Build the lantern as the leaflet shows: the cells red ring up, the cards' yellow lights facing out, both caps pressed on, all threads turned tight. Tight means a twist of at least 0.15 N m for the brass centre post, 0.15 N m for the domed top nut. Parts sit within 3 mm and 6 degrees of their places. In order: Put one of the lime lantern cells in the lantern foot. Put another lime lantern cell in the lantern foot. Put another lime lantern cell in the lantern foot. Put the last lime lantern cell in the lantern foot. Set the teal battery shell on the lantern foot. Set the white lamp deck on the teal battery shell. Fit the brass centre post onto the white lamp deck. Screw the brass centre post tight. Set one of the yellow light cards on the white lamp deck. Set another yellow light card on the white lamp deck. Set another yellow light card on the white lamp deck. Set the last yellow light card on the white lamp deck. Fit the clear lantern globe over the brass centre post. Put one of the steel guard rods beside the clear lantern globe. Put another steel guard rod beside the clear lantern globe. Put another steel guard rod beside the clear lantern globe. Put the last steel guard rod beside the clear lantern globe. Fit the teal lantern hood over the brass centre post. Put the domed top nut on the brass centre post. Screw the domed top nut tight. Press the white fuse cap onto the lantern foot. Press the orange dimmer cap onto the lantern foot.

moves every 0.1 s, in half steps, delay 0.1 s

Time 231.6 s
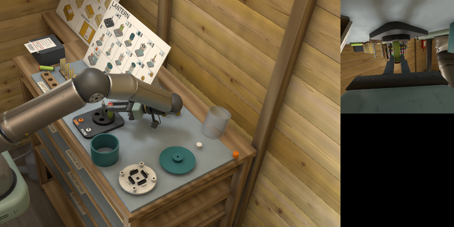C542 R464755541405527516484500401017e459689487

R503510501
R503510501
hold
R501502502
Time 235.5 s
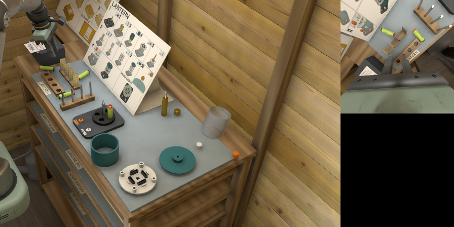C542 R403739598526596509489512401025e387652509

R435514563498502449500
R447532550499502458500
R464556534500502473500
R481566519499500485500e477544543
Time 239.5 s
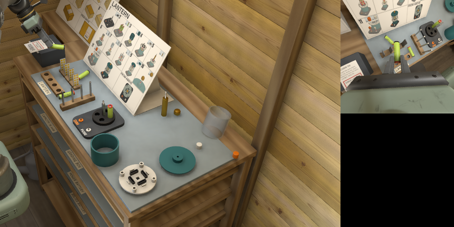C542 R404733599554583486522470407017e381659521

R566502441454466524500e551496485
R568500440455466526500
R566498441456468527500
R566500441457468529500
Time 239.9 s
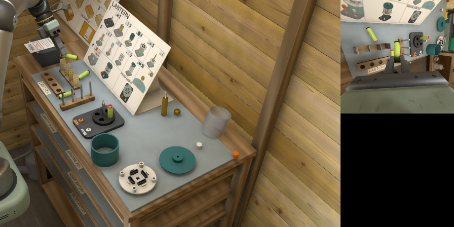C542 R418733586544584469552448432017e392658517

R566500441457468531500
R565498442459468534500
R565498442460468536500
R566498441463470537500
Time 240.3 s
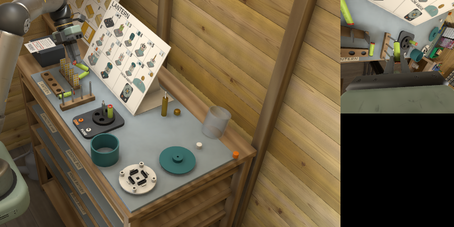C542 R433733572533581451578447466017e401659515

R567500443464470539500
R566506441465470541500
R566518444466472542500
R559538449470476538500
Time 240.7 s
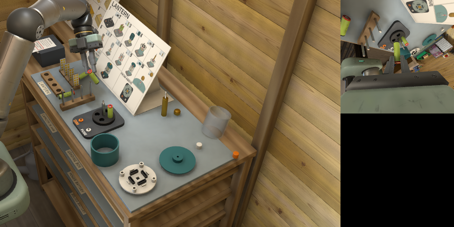C542 R448734559522574436595470498017e411661514

R551556456474480533500
R534564469483486524500
R520562483490492516500
R510542493
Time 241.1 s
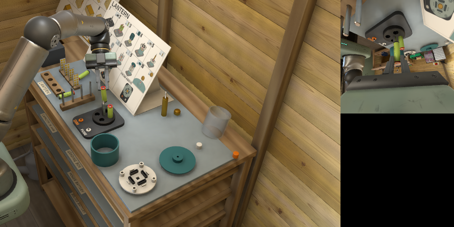C542 R459745549514565426599497516017e421668516

R504524498
R500512500
R500506500
R500502500
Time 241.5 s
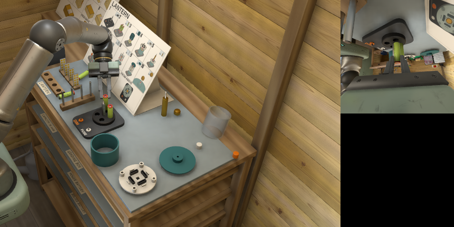C542 R460752548514564425598500518017e423671518

hold
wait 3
R500502500
R500504500499500503500
R499508498497500504500
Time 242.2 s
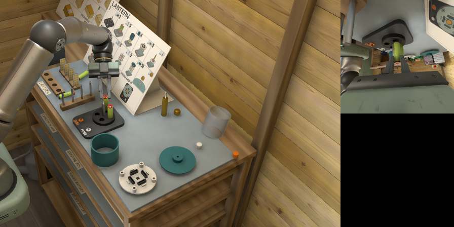C542 R460752548514564425598500518017e423671518

R499510498
R500510500
R500508500
R500510500
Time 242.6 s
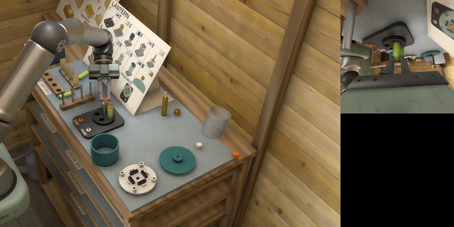C542 R460754548513564424598502518017e424673519

R500510500
R500510500
R500510500
hold
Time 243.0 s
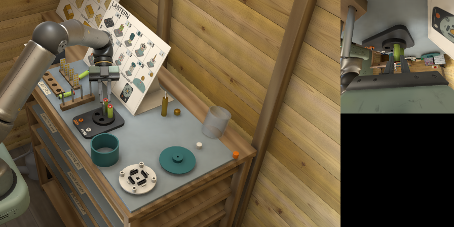C542 R460756548513564424598502518017e425673519

R500502500
hold
hold
R500500500
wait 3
R500500500500500500510
R500500500500500500508
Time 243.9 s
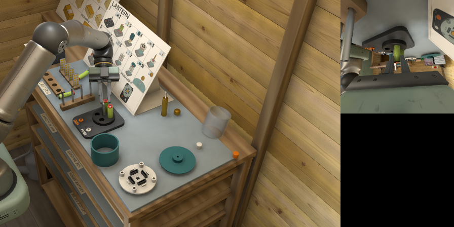C542 R460757548513564424598502518019e425674520

hold
hold
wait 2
R500496500
R500484500
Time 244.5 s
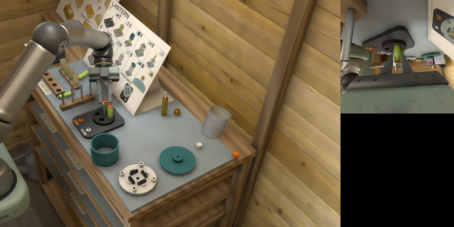C542 R460757548513564424598502518025e425674520

R500466500
R500442500
R497434504502500499500
R492448511507502496500
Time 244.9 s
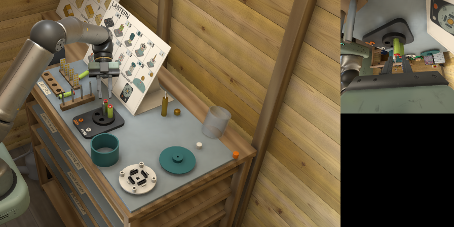C542 R460749548513564424598502518025e423671518

R486470525516504492500
R475490542528508485500
R463504559539512480500
R454508573547516478500
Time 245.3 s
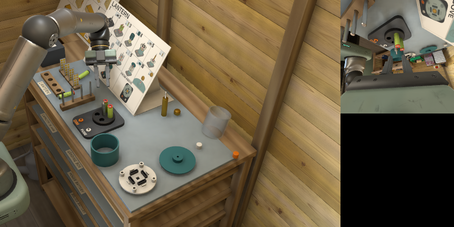C542 R457742554515572433599493514025e418665515

R452506581553518477500
R450504582557520480500
R452504581556522482500
R452504581555522485500
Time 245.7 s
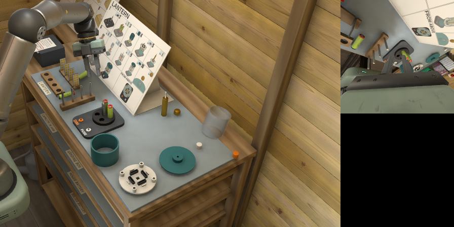C542 R446743571522590462596474493025e411659511

R451506584557522489500
R451514584558522490500
R454528580556522491500
R458552571551520494500
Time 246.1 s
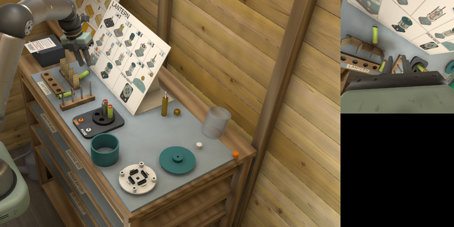C542 R436745590528596499590473465025e403655508

R467568558542514499500
R477574539527510500500
R488566520515506499500
R495546507
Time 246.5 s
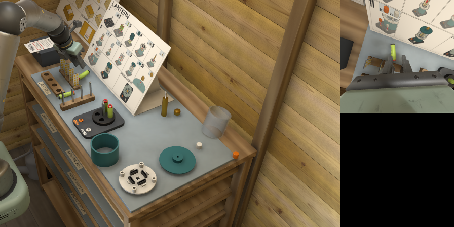C542 R428758603532591524583485447025e399656513

R500526500
R502512499
R502504499
hold
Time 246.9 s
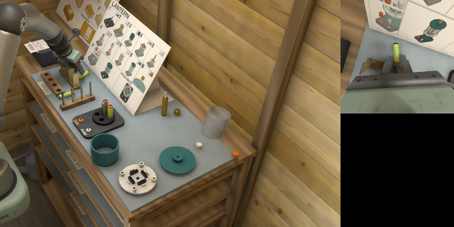C542 R427765604533591527583486446025e398658516

hold
hold
R500500500502502499500
R502502499
R501512497
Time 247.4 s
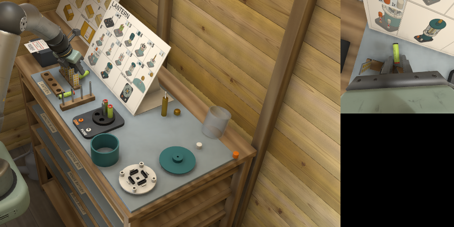C542 R427765604533590527583486445025e398658516

R501522497
R500526500e508510512
R498522501
R500514500
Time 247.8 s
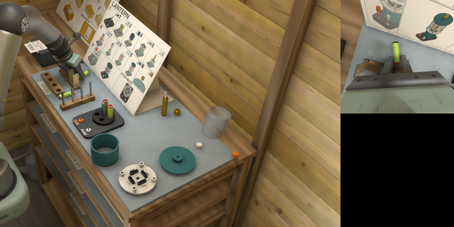C542 R427770603534590527583486445025e398659518

R500506500500500500486
hold
hold
hold
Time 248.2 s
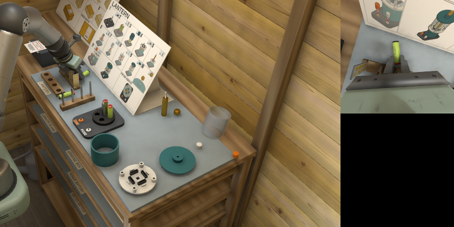C542 R428771603533590527583486445017e398660519

hold
R500500500500500500493
R500496500
R500486500
R500472500
R500446500
R502420499
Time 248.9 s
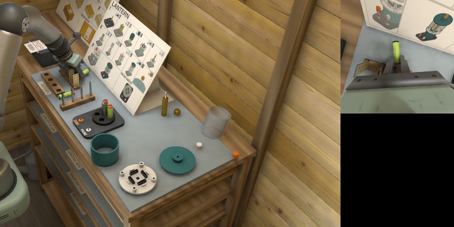C542 R428768603534590527583486445017e398659517

R503398492497506504500
R507390483492514506500
R514396466486524512500
R519412450479534520500
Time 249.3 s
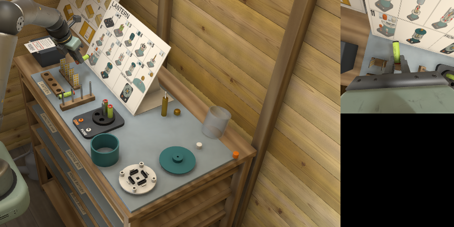C542 R428747601533592523580486442017e398653507

R524440438476542528500
R526466433476548532500
R526486428477550534500
R524498429480550535500
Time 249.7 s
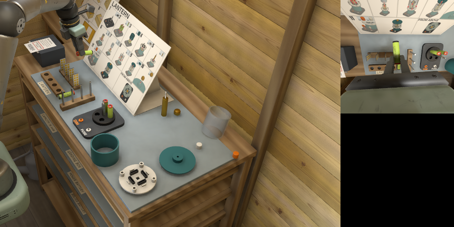C542 R433732588517599500561489422017e401652504

R525502431483552538500
R525502435487552540500
R523500436492550540500
R523498439494550541500
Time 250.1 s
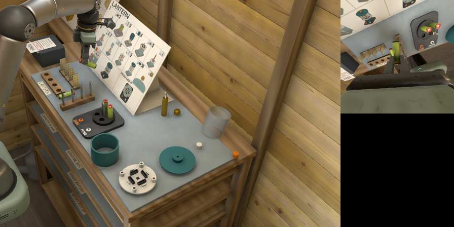C542 R438732573485598487529492405017e409653501

R523496441499550541500
R524496442503550541500
R525496444507550539500
R526494446509550538500
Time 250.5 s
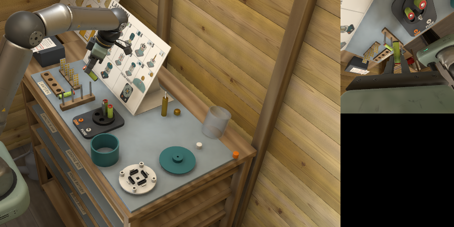C542 R443731560452588499493495400017e416653494

R527494448513550538500
R530494449519548537500
R532492450522548534500
R533494451523548531500
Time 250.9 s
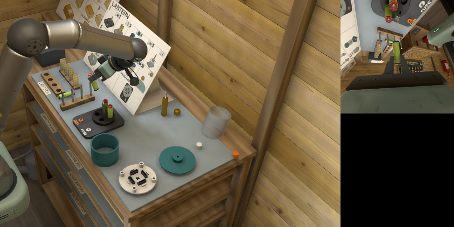C542 R449730548434568530457498410017e421652484

R531504455524544528500
R529520460521538523500
R520548474514526515500
R512572485509516509500
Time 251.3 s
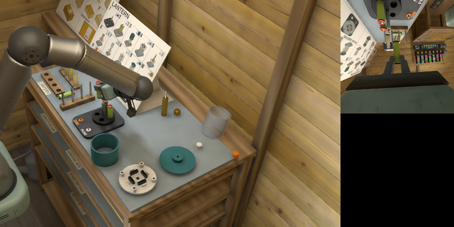C542 R456731538437546563429500429017e424652475

R505582493
R501578497
R500556500499500498500
R500532500
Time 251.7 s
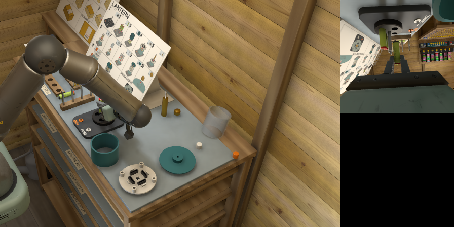C542 R458748536440540569424500435017e434658475

R497514499
R498508501
hold
hold
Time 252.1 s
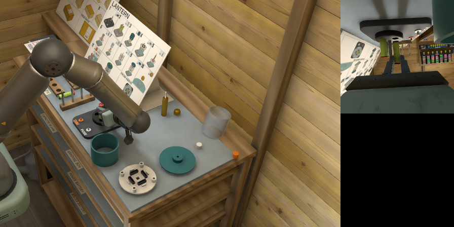C542 R458752536441541569424500435017e436660476

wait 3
R502502499
R502506499
R500508500
R500508500
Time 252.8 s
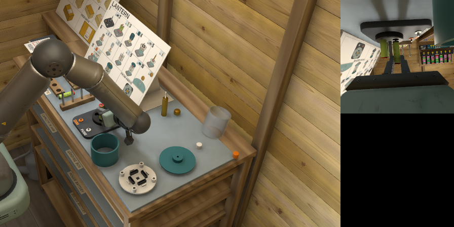C542 R458753536441541569424500435017e437660476

R500510500498500501500
R500510500
R500510500
R500510500
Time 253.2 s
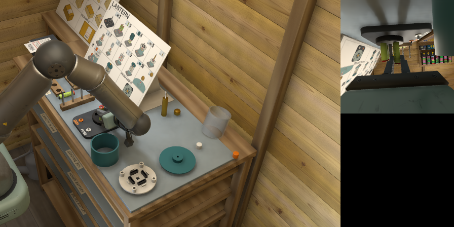C542 R458755536440541569424499435017e438661476

R500508500
R500508500
R500508500
hold
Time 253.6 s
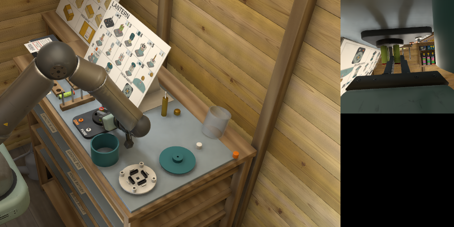C542 R458757536440541569424499435017e439662477

hold
R500502500500500500510
R500502500500500500508
hold
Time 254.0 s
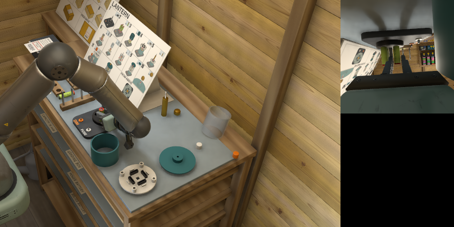C542 R458758536440541569424499435027e440663477

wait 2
R500498500
R500496500
R500488500
R500478500
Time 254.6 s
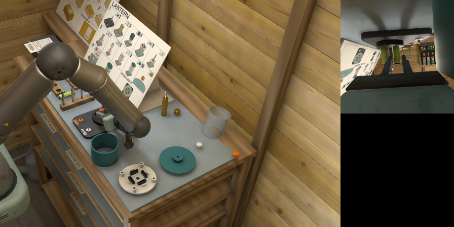C542 R458757536440541569424499435025e440663477

R500456500
R498434501
R493426504496494497500
R487432509493488495500
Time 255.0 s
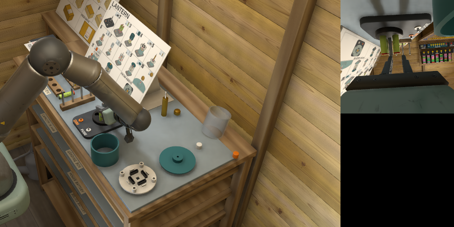C542 R458748536440541569424499435025e434658475

R476452519487478489500
R466474526482466482500
R460492536479458477500
R457504538479454473500
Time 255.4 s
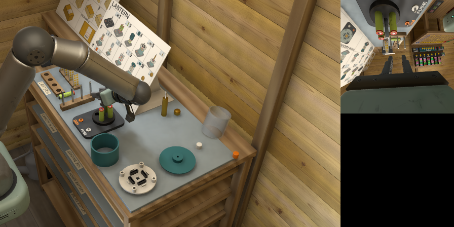C542 R453737539434553553436498423025e425653478

R455508539480452470500
R458506540482450469500
R460506541485450467500
R462506540489452465500
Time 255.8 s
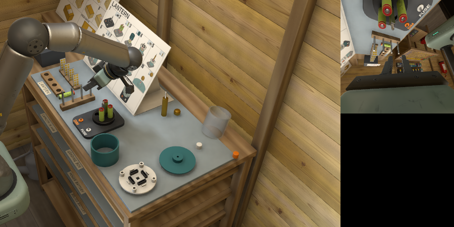C542 R443738548435574518468496405025e419652487

R461506543492452463500
R464504543494452463500
R465504545499452462500
R466506547501450463500
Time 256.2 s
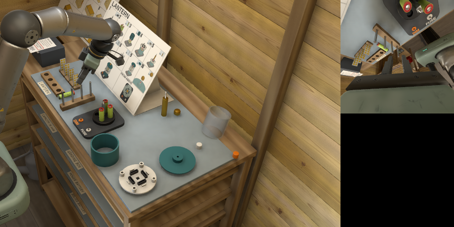C542 R435739558457590491504492400025e412651495

R465514550506450463500
R465530550509452464500
R469556545510458468500
R474580541510464475500
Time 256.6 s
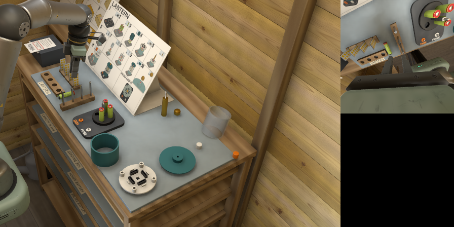C542 R427743569489598484539490408025e404651500

R482588530509474482500
R489584517506484490500
R496560506504492495500
R499536503e511510512
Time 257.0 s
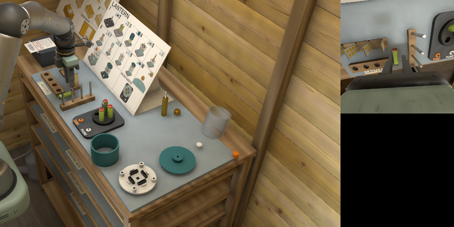C542 R423761576506599489556488418025e403654507

R500516500e510506506
Re504504503
R499500498
hold
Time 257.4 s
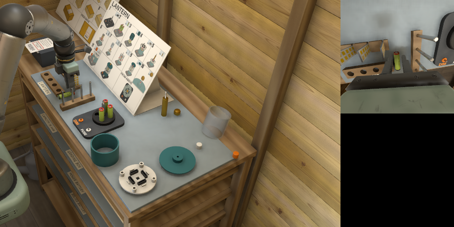C542 R423766576507599490557488418025e404656509

hold
hold
R500500500499502498500
R501502497
R499512498500502500500
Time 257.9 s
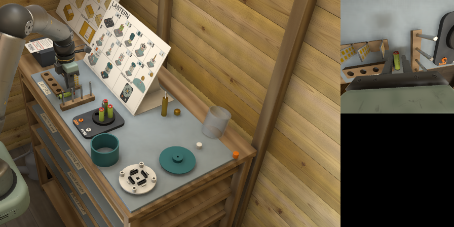C542 R423766576507599490556488418025e404656509

R500522500
R500526500
R500522500
R500514500
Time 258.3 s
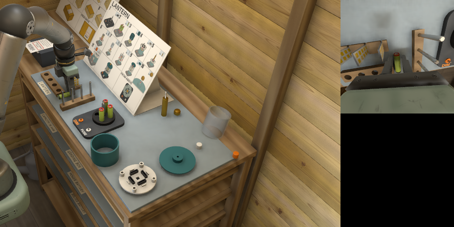C542 R423770576507599490555488417025e404657511

R501506502500500500486
hold
hold
R500500500
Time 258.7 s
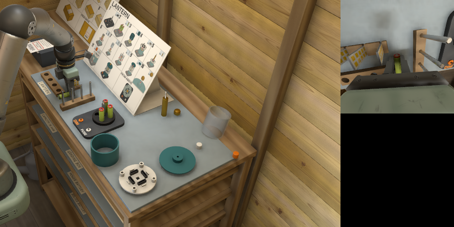C542 R423772576507599490555488417017e405658512

R500500500500500500493
hold
R500496500
R500486500
R500472500
R505448502502494499500
R513424507503488501500
